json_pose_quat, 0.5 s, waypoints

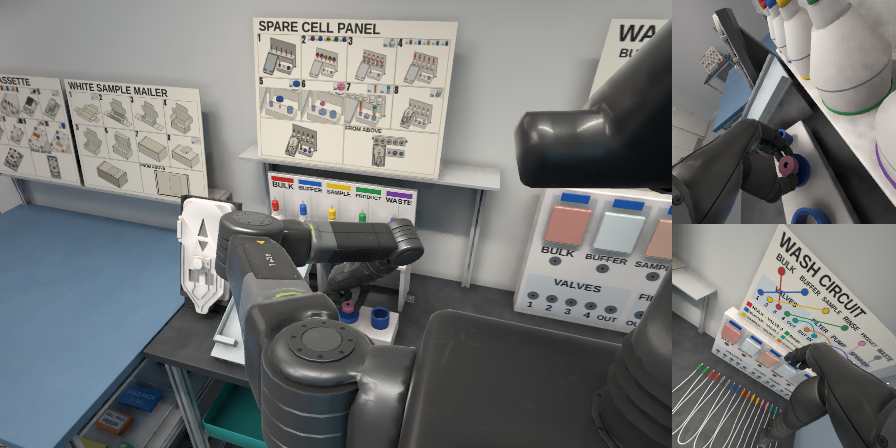R 449 -228 1345, 0 0 -100, 100 0 0, 96, tips 15 -12 123, 21 106 124, 4 106 125, -13 107 122, -28 104 102. L 477 346 903, -1 3 -100, 6 -100 -3, 22, tips 15 -26 124, 24 -63 125, 6 -63 126, -10 -43 56, -22 -41 51. Base. Camera -209 125 1567, 80 28 -53, 32 -95 -2
{"right": {"position": [0.449, -0.228, 1.345], "rotation": [0.002, -0.707, -0.707, 0.001], "gripper": 0.096, "thumb": [0.015, -0.012, 0.123], "index": [0.021, 0.106, 0.124], "middle": [0.004, 0.106, 0.125], "ring": [-0.013, 0.107, 0.122], "little": [-0.028, 0.104, 0.102]}, "left": {"position": [0.477, 0.346, 0.903], "rotation": [0.014, -0.999, -0.029, 0.004], "gripper": 0.022, "thumb": [0.015, -0.026, 0.124], "index": [0.024, -0.063, 0.125], "middle": [0.006, -0.063, 0.126], "ring": [-0.010, -0.043, 0.056], "little": [-0.022, -0.041, 0.051]}, "base": [0.000, 0.000, 0.000]}

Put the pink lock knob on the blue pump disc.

{"right": {"position": [0.449, -0.228, 1.344]}, "left": {"position": [0.477, 0.347, 0.900], "rotation": [0.014, -1.000, 0.005, 0.006], "gripper": 0.007, "thumb": [0.016, -0.039, 0.121], "index": [0.023, -0.057, 0.123], "middle": [0.006, -0.056, 0.123], "ring": [-0.011, -0.043, 0.056], "little": [-0.021, -0.041, 0.051]}}
